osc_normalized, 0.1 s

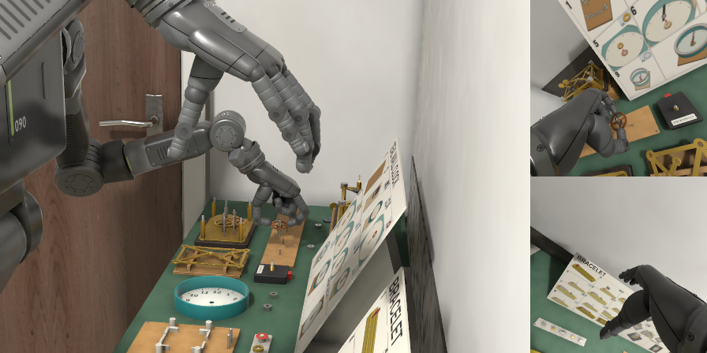R 429 -371 434, 0 0 -100, 100 0 0, 96, tips 15 -12 123, 21 106 124, 4 106 125, -13 107 122, -28 104 102. L 381 442 62, 0 0 -100, -99 -16 0, 17, tips 17 -24 106, 17 -69 107, 6 -45 65, -10 -41 58, -21 -41 52. Base. Camera 540 -1077 621, -12 95 -28, 99 13 2

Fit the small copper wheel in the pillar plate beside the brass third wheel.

[0.000, 0.000, 0.000, 0.000, 0.000, 0.000, -1.00, 0.000, 0.000, 0.000, 0.000, 0.000, 0.000, 0.000, 0.000, 0.000, 0.000, 0.000, 0.000, 0.000, 0.000, 0.000, -0.047, 0.031, 0.047, -0.004, 0.002, -0.022, 0.73, 0.000, 0.000, 0.000, 0.000, 0.000, 0.000, 0.000, 0.000, 0.000, 0.000, 0.000, 0.000, 0.000, 0.000, 0.000, 0.000, 0.000, 0.000]
